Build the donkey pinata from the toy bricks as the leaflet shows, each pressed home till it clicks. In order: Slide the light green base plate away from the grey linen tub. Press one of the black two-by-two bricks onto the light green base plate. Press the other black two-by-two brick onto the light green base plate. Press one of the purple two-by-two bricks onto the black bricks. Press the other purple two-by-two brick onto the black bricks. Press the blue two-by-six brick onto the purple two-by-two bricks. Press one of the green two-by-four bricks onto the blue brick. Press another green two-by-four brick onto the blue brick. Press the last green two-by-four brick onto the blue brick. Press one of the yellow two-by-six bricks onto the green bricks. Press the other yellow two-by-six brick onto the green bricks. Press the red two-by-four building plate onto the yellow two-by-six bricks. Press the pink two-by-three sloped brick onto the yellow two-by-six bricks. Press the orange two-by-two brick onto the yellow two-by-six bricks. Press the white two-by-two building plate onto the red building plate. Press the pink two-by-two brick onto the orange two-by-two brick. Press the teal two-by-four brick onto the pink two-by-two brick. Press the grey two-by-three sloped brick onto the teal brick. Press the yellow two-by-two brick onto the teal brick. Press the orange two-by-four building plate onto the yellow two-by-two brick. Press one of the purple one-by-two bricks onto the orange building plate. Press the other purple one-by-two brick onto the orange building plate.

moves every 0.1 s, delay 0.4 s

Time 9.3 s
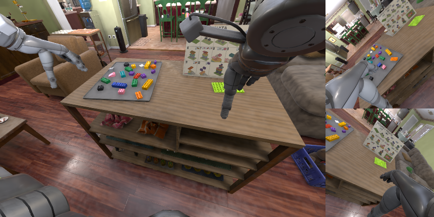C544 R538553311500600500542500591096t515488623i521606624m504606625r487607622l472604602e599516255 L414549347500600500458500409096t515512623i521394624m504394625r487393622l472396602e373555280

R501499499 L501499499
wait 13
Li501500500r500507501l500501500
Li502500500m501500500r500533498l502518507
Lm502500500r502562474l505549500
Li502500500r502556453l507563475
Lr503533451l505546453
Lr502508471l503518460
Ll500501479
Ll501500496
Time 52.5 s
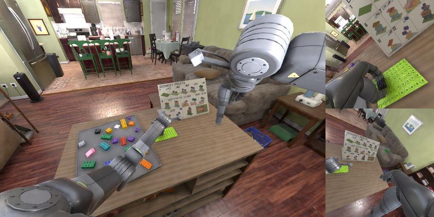C536 R546559330500600500542500591096t515488623i521606624m504606625r487607622l472604602e602524265 L496655397500600500533500406026t515476624i524435626m506434625r490458556l478458551e458619309

L499503499
L500503499
L500502499
L500501499
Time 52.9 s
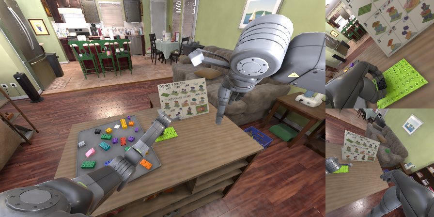C536 R546559330500600500542500591096t515488623i521606624m504606625r487607622l472604602e602524265 L495656397500600500533500406027t515476625i524435626m506434625r490458556l478458551e458620309

hold
hold
L500502499t502474492i498514495m500511495
L500504499t502473491m500512495
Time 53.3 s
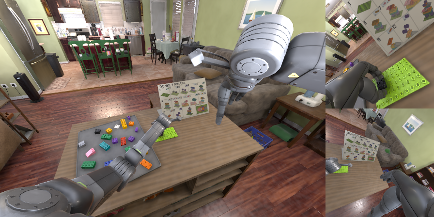C536 R546559330500600500542500591096t515488623i521606624m504606625r487607622l472604602e602524265 L495658397500600500534500406027t515476625i524435626m506434625r490458556l478458551e458620309

L500505499
L500506499
L500506499500500500500
L500506499
hold
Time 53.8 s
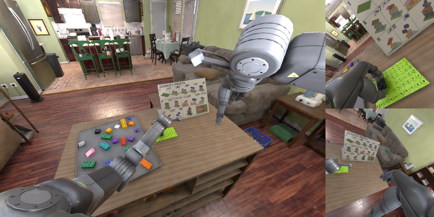C536 R546559330500600500542500591096t515488623i521606624m504606625r487607622l472604602e602524266 L495658397500600500534500406026t514476625i523436625m506435625r490458556l478458551e459620309

L499505498
L499504498
L499503498
L499502498
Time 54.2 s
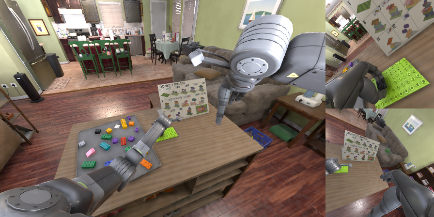C536 R546559330500600500542500591096t515488623i521606624m504606625r487607622l472604602e602524266 L496658398500600501534501406026t514476624i523436625m506435625r490458556l478458551e459620309

hold
L499501498
Lt504473492
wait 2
L500503499t505461484i497520493m499517493
L500504499t506455479i497523491m499520491
L500506498t506454479
L499507498i497524491m499520491
L499508498
hold
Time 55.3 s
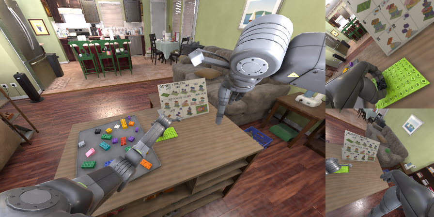C536 R546559330500600500542500591096t515488623i521606624m504606625r487607622l472604602e602524266 L495659397500600501534501406026t515476624i523436625m506435625r490458556l478458551e459620309

L499508498500500498500
L498508498500499496500
L497508498500499495500
L497508498500500496500
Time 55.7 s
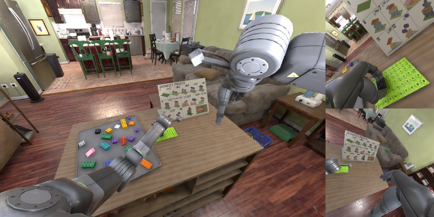C536 R546559330500600500542500591096t515488623i521606624m504606625r487607622l472604602e602524266 L496659398500600501534501406025t514475624i523436625m506435625r490458556l478458551e459620309

hold
hold
L499508498499500502500
L499508498498500504500
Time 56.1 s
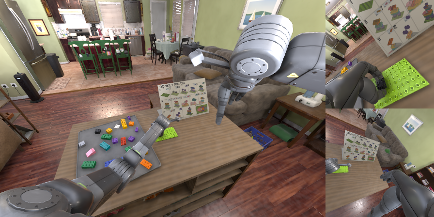C536 R546559330500600500542500591096t515488623i521606624m504606625r487607622l472604602e602524266 L495659398505600502534500406025t514475624i522436626m506435625r490458556l478458551e458621308

L500508498498499505500
L500508498498499505500
L500506498
L499505498
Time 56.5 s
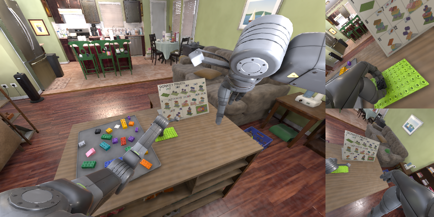C536 R546559330500600500542500591096t515488623i521606624m504606625r487607622l472604602e602524266 L495659398506600503534501406025t514475624i522436626m506435625r490458556l478458551e457621308

L499503498499500501500t508455478i498524490
L499502498
hold
hold
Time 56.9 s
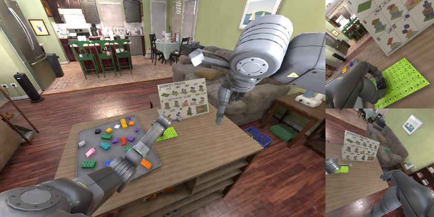C536 R546559330500600500543500591096t515488623i521606624m504606625r487607622l472604602e602524266 L496659398501600502534501406025t514475624i522436626m506435625r490458556l478458551e459620309

L500501498t505465486i496518493m499516493
Lt501487497i498506498m499506498
L499500498t500501500i500499500m499500500
Lt500501500m500499500
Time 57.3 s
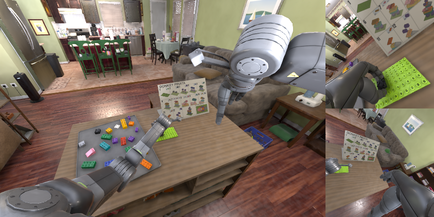C536 R546559330500600500542500591096t515488623i521606624m504606625r487607622l472604602e602524266 L495659397500600501534501406025t515475624i525436626m507435625r490458556l478458551e459620309

L499499499t500501500i501498500m500498500
L499496499t500501500i500498500m500498500
L498491499t500504500i500493500m500494500r500501501l500501501
L494486499t500508500i499489500m500489500r500503503l500500503
L482481500t500510500i499487500m500487500r500502506l500501504
L467480501500501500500t500506500m500492500l501502506
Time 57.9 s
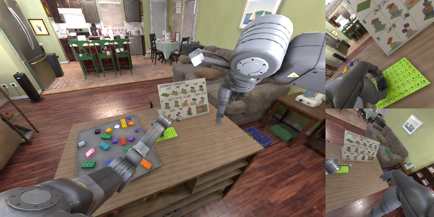C536 R546559330500600500542500591096t515488623i521606624m504606625r487607622l472604602e602524265 L495659397500600500534500406030t515478624i525434626m507433625r490458556l478458551e459620308

L453483501r500500503l501502503
L445489502500502500500r500500502l500501502
L441494502500502500500r500500502l500500502
L442496502500503500500r500500502e457498494
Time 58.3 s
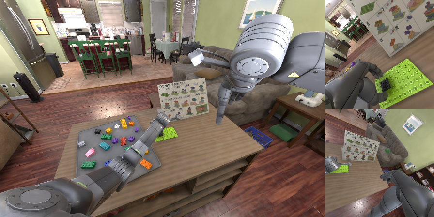C536 R546559330500600500542500591096t515488623i521606624m504606625r487607622l472604602e602524265 L492654397500600501534501406047t515485624i524423626m507423625r490460559l478458554e457620308

L442496502r500500502
L442496502500502500500r500500502l501501501
L442496502500502500500
L442497501500503500500
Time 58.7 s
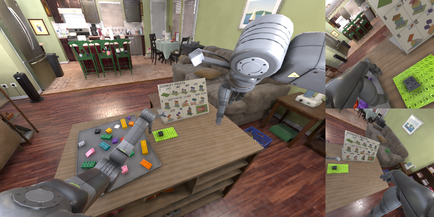C536 R546559330500600500542500591096t515488623i521606624m504606625r487607622l472604602e602524265 L473650398500600501532501405054t515488624i524419626m507419625r490460563l478460557e443621307

L442497501
L442496502500502500500
L442496502500502500500
L442496502500503500500
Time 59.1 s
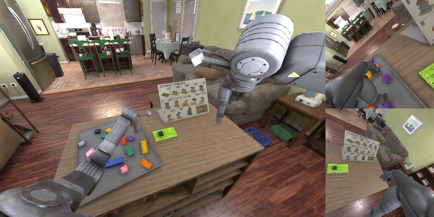C536 R546559330500600500542500591096t515488623i521606624m504606625r487607622l472604602e603524265 L450649399500600500529500404054t515488624i524419626m507419625r490460565l479461559e428619304

L442497502
L442496502500502501500
L443497501500502501500
L443498501500502500500
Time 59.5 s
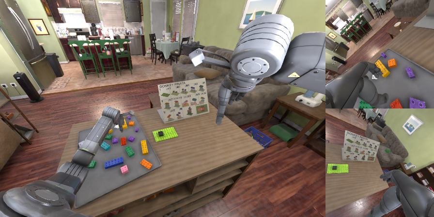C536 R547559330500600500542500591096t515488623i521606624m504606625r487607622l472604602e603524265 L427648400501600500526500403054t515488624i524419626m507419625r490460566l479461559e416615301

L446502501501502500500
L452506501
L467511500
L483513500
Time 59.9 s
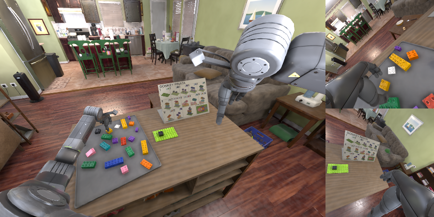C536 R547559330500600500542500591096t515488623i521606624m504606625r487607622l472604602e603524265 L404648401500600500523500403054t515488624i524419626m507419625r490460566l479461559e407609299

L495510499
hold
hold
hold
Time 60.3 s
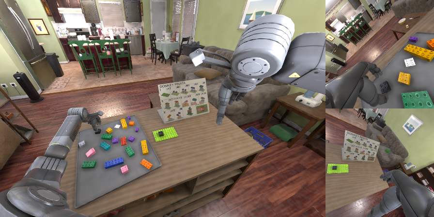C536 R547559330500600500542500591096t515488623i521606624m504606625r487607622l472604602e603524265 L386650402501600500521500402054t515488624i524419626m507419625r490460566l479461559e403604301

hold
hold
hold
L500497499
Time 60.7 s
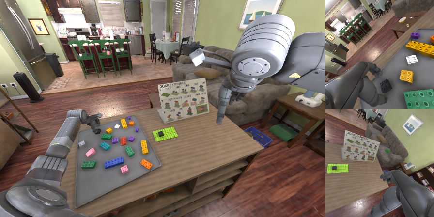C536 R547559330500600500542500591096t515488623i521606624m504606625r487607622l472604602e603524265 L384653402500600500521500402054t515488624i524419626m507419625r490460566l479461559e403604301

hold
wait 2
L500505497499501500500t500497500i500503500m500503500
L500512497t500495500i500505500m500505500
L500514497t500495500m500505500
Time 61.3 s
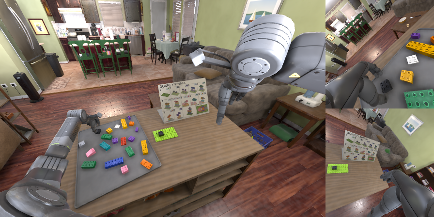C536 R547559330500600500542500591096t515488623i521606624m504606625r487607622l472604602e603524265 L384653402500600500521500402054t515488624i524419626m507419625r490460566l479461559e403604301

L500511499t500495500i500506500m500505500
L500505499t500496500i500506500m500505500
L501501499t500496500i500506500m500505500
Lt500496500i500507500m500505500
Lt500496500i500507500m500505500
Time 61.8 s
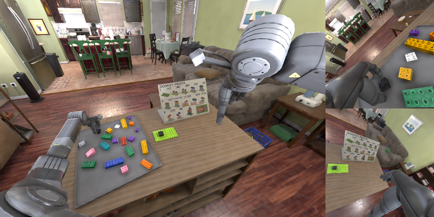C536 R547559330500600500542500591096t515488623i521606624m504606625r487607622l472604602e603524265 L384657401500600499520499402046t515484624i524423626m506424625r490460566l479461559e404605301

Lt500496500i500507500m500505500
L500497499t500495500i500507500m500505500
L501490499t500500499i499501499m500505500
L502481498t500494499i499504499m500502499
